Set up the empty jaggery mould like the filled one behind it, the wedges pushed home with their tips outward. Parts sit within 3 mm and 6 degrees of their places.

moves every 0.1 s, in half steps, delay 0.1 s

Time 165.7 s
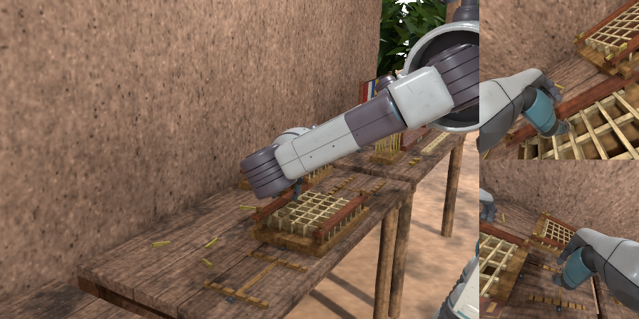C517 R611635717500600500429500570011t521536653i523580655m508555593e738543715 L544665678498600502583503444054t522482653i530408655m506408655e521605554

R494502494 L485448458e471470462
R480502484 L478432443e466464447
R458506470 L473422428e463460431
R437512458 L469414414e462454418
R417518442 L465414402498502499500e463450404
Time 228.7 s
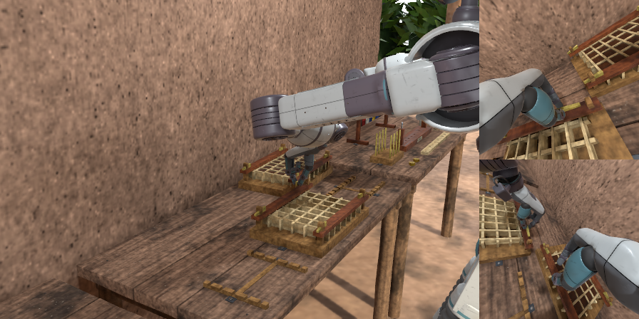C517 R590635749500600500402500479011t521536653i523581654m509554592e719554723 L557661698496600502590504457000t521454652i525431654m509445579e526579589

L509516503499494502500
L511518506
L507512509
L505506508
L504506508
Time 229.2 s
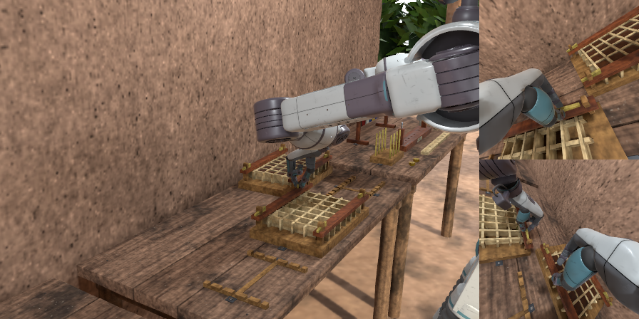C517 R590635749500600500402500479011t521536653i523581654m509554592e719554723 L559664699496600501591504460000t521454652i525431654m509445579e528581591

L504504508
L505502508
L507500509
L507500511
L505500508
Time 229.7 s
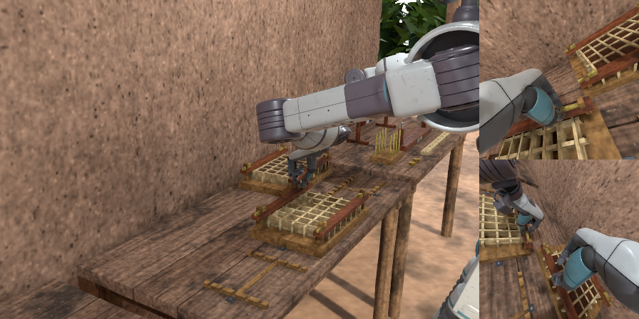C517 R590635749500600500402500479011t521536653i523581654m509554592e719554723 L560664701496600501591505460000t521454652i525431654m509445579e530582593

L506500506
Lt504488497m500499500e502494505
hold
hold
hold
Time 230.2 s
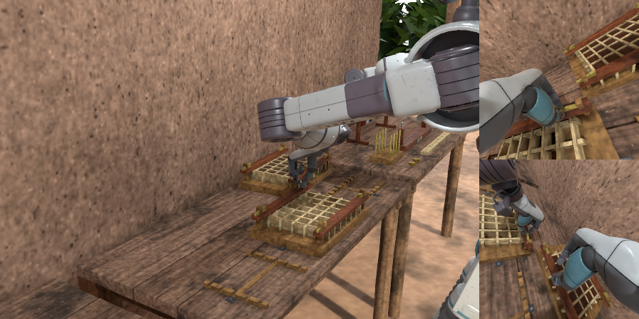C517 R590635748500600500402500479011t521536653i523581654m509554592e719554723 L561664702495600501591505460000t519453653i525431654m509444579e531581594

hold
Lt504491498i502510497
Lt501497499i500503499
Lt500501500i500499500
hold
Lt500501500
Li500500499
Lt501503500i500497500
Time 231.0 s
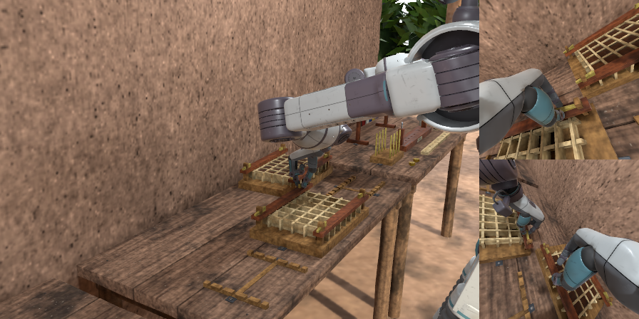C517 R590635749500600500402500479011t521536653i523581654m509554592e719554723 L561664703496600501591505460000t519455653i524429655m509444579e531581594

Lt501507500i499493500m500501503
Lt502508500i499491500m500501504
Li499494500m500501509
Lm500501505
Lm500500503
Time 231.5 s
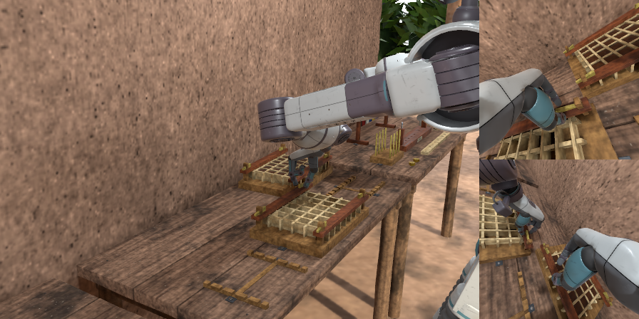C517 R590635749500600500402500479011t521536653i523581654m509554592e719554723 L561664702496600501591505460010t521463653i523420655m509445584e531581594

L498500499m500500503
L493500489
L489498477m500500503
L490498469500498500500m500500503
L497496467
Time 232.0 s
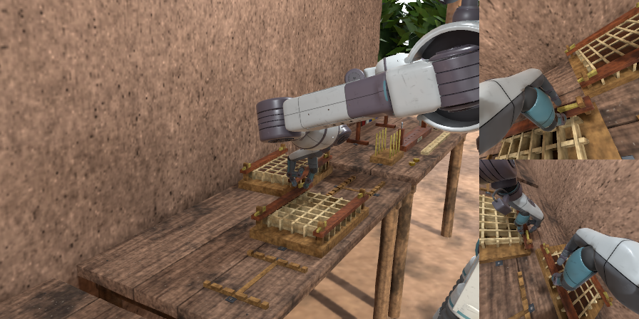C517 R590636749500600500402500479011t521536653i523581654m509554592e719554723 L560664700495600501591505460011t521464653i523420655m509446590e529581592

L511498474m500500502
L524498485e498498499
L529500502e508498513
L522498516e514498520
L517500523e518502521
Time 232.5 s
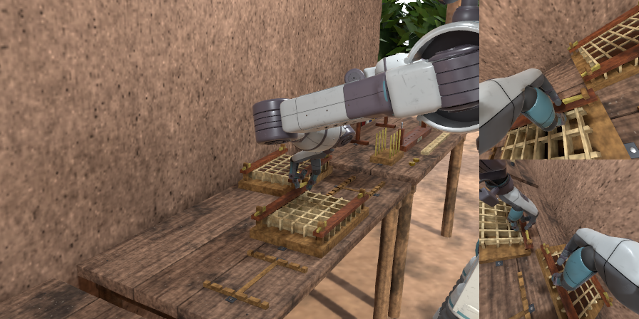C517 R590635748500600500402500479011t521536653i523581654m509554592e719554723 L563664695496600502592505460011t521464653i523420655m509446592e528581590

L516500525e518502521
L516502525
L515504523
L514506520i500503500
L513508517e514522503
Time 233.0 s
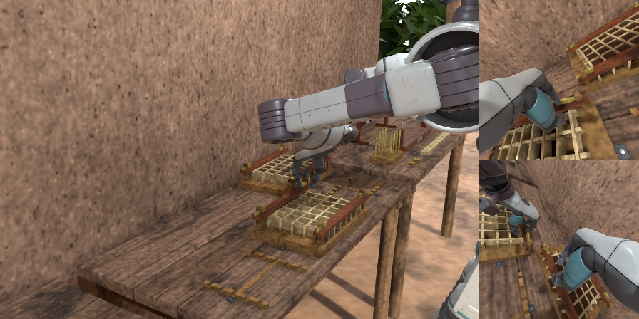C517 R590635748500600500402500479011t521536653i523581654m509554592e719554723 L566664699495600501592505461012t521464653i523417655m509446592e531582594

L511506517i501505499e513530498
L509504512e510530495
Li501506499
Li501507499
hold
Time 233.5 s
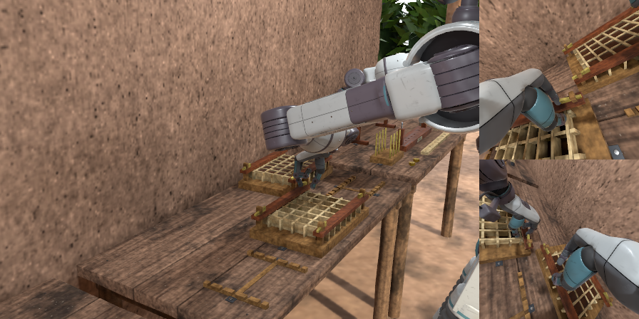C517 R590635748500600500402500479011t521536653i523581654m509554592e719554723 L567665701495600501592505461012t521464653i523417655m509446592e534587594

Li501507498
Li501507498
Li501507498
Li501507498
hold
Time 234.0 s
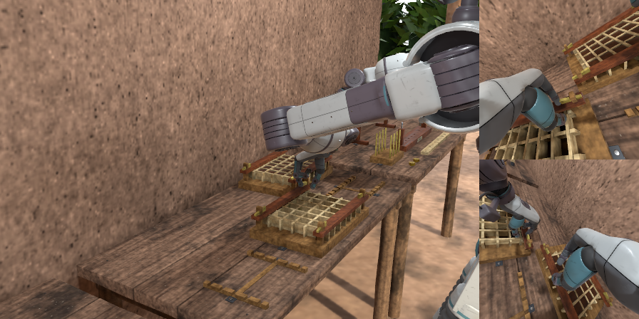C517 R590635748500600500402500479011t521536653i523581654m509554592e719554723 L567665701495600501592505461011t521464653i523419655m509446592e534587594

Li501507499
L508500507
L508502507i501507499e506516496
L510502508e509524493
Le509528493
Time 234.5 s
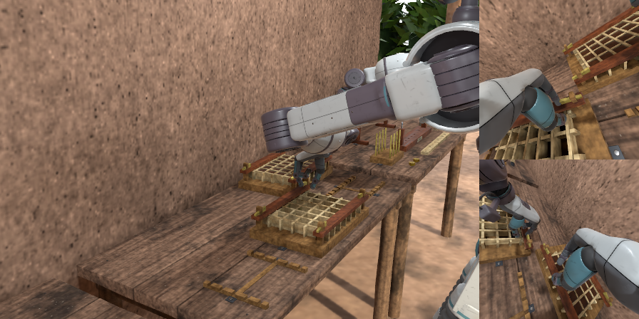C517 R590635748500600500402500479011t521536653i523581654m509554592e719554723 L567665701495600501592505462011t521464653i523419655m509446592e534588594

L510504508
hold
L510504508
Li501507498
hold
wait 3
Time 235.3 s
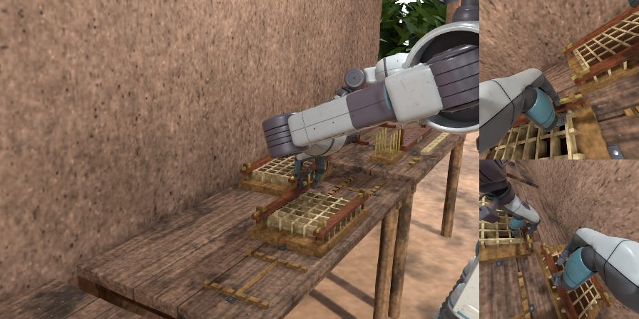C517 R590635748500600500402500479011t521536653i523581654m509554592e719554723 L567665702495600501592505462011t521464653i523419655m509446592e535592593

L510504508i501508498e508514496
L509504510e510524495
L511504510e511526493
Le512526496
L513504511i501508499e512524496
Le512522496
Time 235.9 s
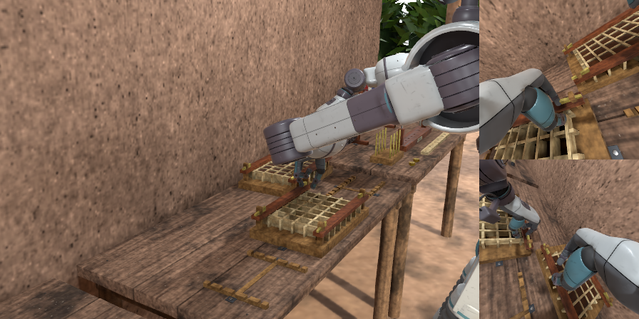C517 R590635748500600500402500479011t521536653i523581654m509554592e719554723 L567665702495600501592505462011t521464653i523419655m509446592e537596592

hold
L511506510
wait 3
L510506512
Li502508497
L512506513i502508497
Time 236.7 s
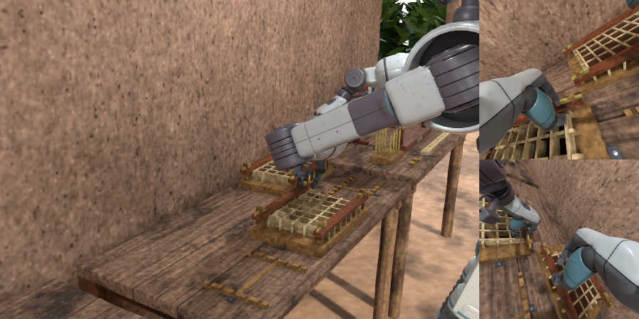C517 R590635748500600500402500479011t521536653i523581654m509554592e719554723 L568665702494600501592506462011t521464653i523419655m509446592e538599591

hold
hold
L512504513
hold
hold
Li501509499
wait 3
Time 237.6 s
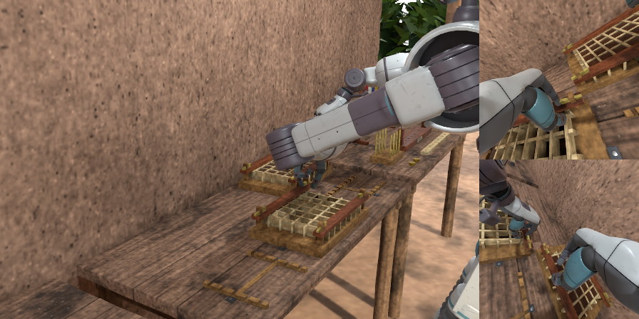C517 R590635748500600500402500479011t521536653i523581654m509554592e719554723 L567665702494600501592506462011t521464653i523420655m509446592e538599591

hold
L509506503
L506504494i502508498
L503500491
L501492492
L498476493
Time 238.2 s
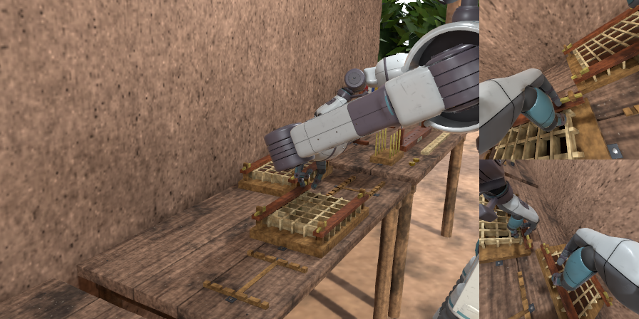C517 R591636749500600500402500479011t521536653i523581654m509554592e719554723 L568665701495600502592505461009t521464653i524423654m509446592e537599590

L496462492i500501500
L490460481i499496501
L484460469i498493501e468480476
L475450451i499494501e455474460
L468436435e447470447
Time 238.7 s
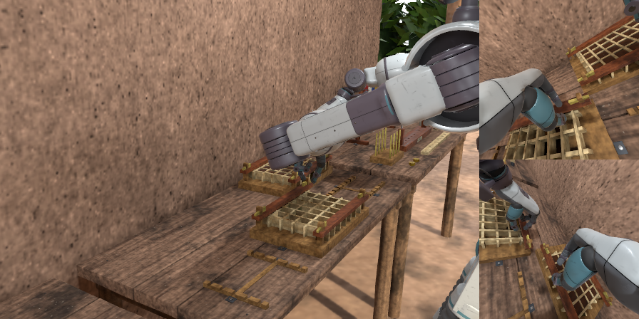C517 R591635749500600500402500479011t521536653i523581654m509554592e719554723 L566657697495600502592505460009t521464653i524423654m509446592e533596586

L460424417e440468430
L454420405e438466418
L447428394e437466403
L443444386497500497500e441470392
L439464380e446476378
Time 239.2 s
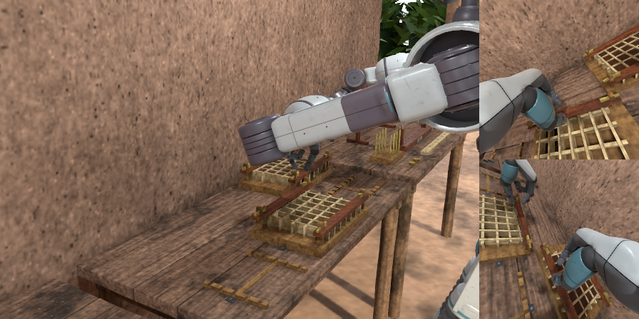C517 R590635749500600500402500479011t521536653i523581654m509554592e719554723 L556639676495600502592505460010t521464653i523420655m509446592e518588568

L439476376e451478370
L437490373e461480360
L437496373497500497500e470480353
L437500373e480478348
L438502371e488474345
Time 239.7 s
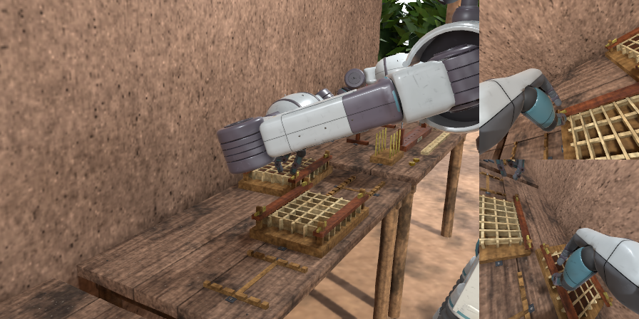C517 R590635749500600500402500479011t521536653i523581654m509554592e719554723 L541633646497600502592503460010t521464653i523420655m509446592e507583535

L437502373e498468342
L437500373499500497500e509464340
L439498374e522458340
L439500374497500497500e532456341
L439502374e544452344
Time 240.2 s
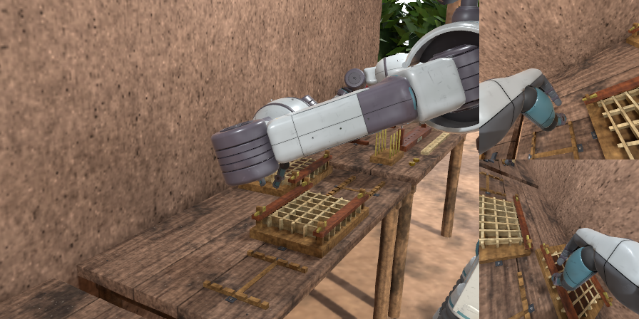C517 R590635749500600500402500479011t521536653i523581654m509554592e719554723 L525633614499600501592502460010t521464653i523420655m509446592e507575494

L439504374e553450349
L442504379e560448358
L445502387e565450374
L452500404
L461504420
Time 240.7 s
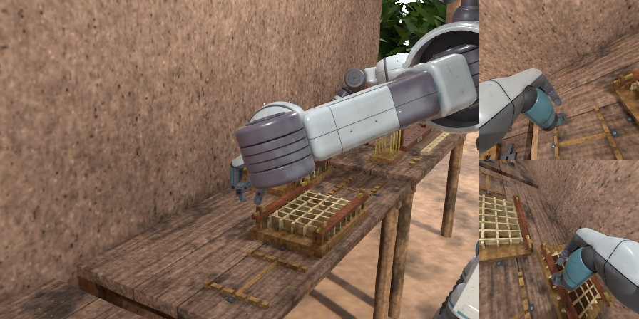C517 R590635748500600500402500479011t521536653i523581654m509554592e719554723 L510634583499600500592500460010t521464653i523420655m509446592e520562458

L471504440
L479502458
L489500479
hold
L500500500
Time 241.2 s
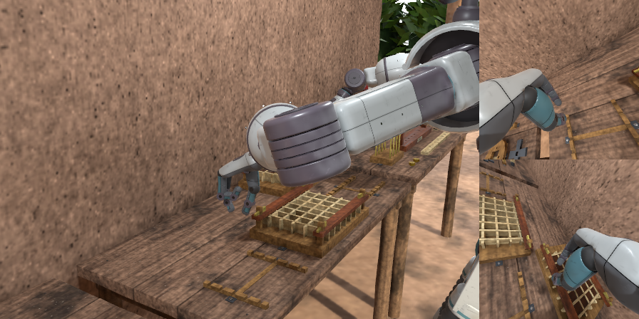C517 R590635749500600500402500479011t521536653i523581654m509554592e719554723 L503634569500600500592500460010t521464653i523420655m509446592e530556444

hold
L500500500
hold
hold
hold
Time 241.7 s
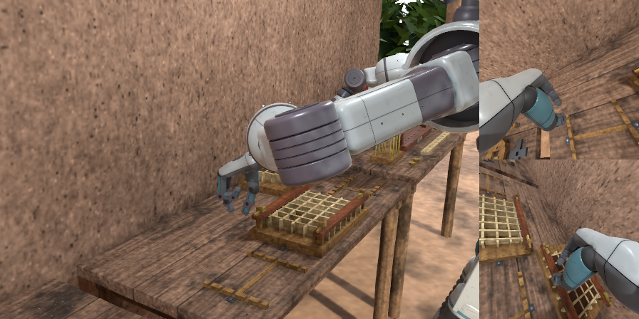C517 R590635749500600500402500479011t521536653i523581654m509554592e719554723 L503634569500600500592500460010t521464653i523420655m509446592e530556444

hold
hold
hold
hold
hold
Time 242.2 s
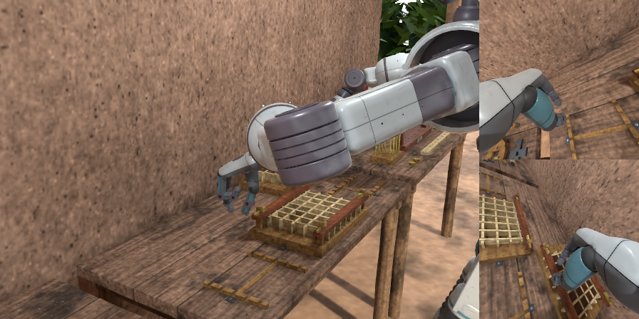C517 R590635749500600500402500479011t521536653i523581654m509554592e719554723 L503634569500600500592500460010t521464653i523420655m509446592e530556444

done
